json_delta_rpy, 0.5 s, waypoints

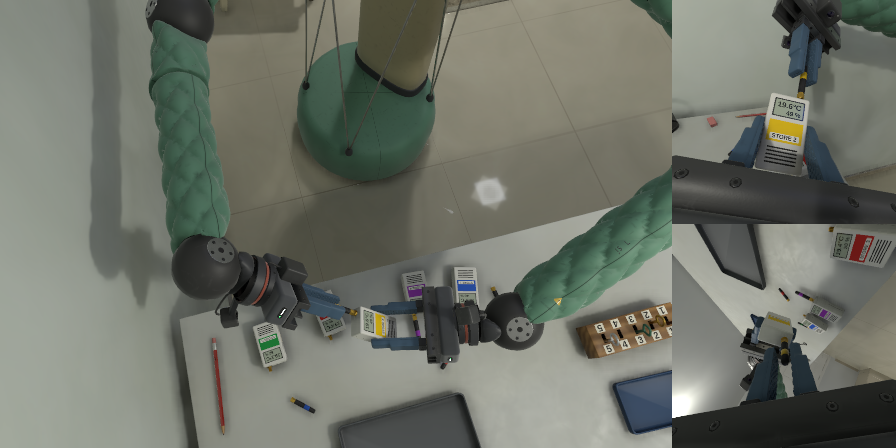R 763 487 208, -39 71 -59, -35 -71 -62, 16. L 735 559 163, 65 -74 -17, -75 -61 -24, 44. Camera 845 559 923, -25 -21 -95, -65 76 0

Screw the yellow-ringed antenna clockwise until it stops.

{"right": {"position": {"x": -0.2, "y": -0.8, "z": -0.4}, "rotation": {"roll": 9.4, "pitch": -26.5, "yaw": 18.3}}, "left": {"position": {"x": -0.4, "y": -0.1, "z": 0.2}, "rotation": {"roll": 0.0, "pitch": 0.2, "yaw": 0.1}, "grip": 0.31}}
